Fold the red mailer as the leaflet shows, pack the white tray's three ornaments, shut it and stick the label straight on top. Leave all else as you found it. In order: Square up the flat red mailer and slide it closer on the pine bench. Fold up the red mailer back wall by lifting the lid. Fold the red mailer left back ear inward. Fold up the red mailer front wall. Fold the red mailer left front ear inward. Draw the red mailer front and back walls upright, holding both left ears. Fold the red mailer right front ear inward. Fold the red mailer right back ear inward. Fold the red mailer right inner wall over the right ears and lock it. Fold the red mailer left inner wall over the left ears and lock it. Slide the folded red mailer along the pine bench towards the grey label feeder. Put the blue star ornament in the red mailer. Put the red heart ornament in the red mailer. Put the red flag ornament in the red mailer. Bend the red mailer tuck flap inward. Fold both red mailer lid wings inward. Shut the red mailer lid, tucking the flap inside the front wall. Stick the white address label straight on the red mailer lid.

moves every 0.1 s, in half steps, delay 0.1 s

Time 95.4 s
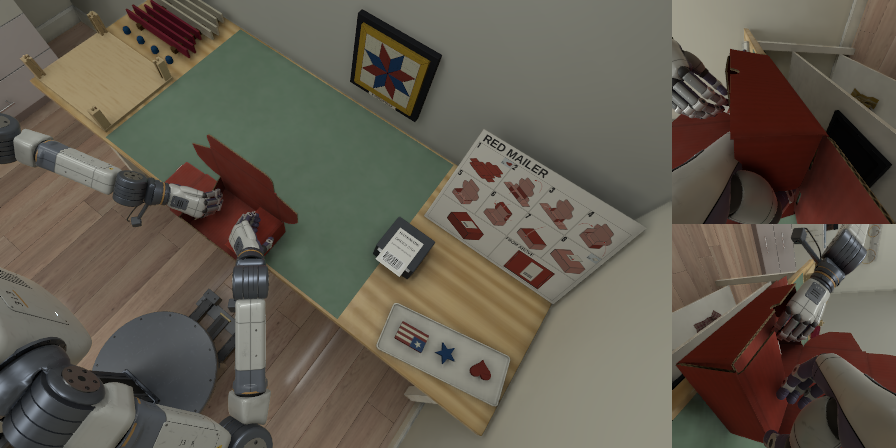C567 R464737341541571557419500559037t515521624i520571625m504574625r487574621l472576609e465724224 L425755374544568559420501560000t518454620i520442625m504444624r488446621l473443609e309703386

hold
hold
R511528507494500503500t500503500i500497500m500497500r500497500l500497500
R519548512487500504500i500496500
R520558515486500502500i500495500m500497500
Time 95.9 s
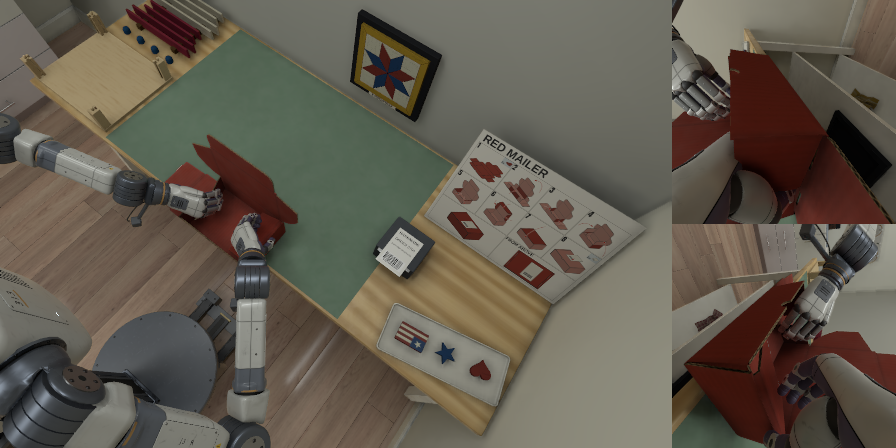C567 R465741342541571557419500559039t515521624i521576625m504573625r487573621l472576609e464725225 L425755374544568559420501560000t518454620i520442625m504444624r488446621l473443609e309703386

R518550514486500500500t500503500i500499500m500500499r500497500l500496500
R515540510486500498500t501506499i500498500m500500499l500497500
R513532508488500499500e498508518
R509520505t500506498i500496499m500498500r500498500l500498500
R508510503t500505499i500495499m500497500r500498500l500498500
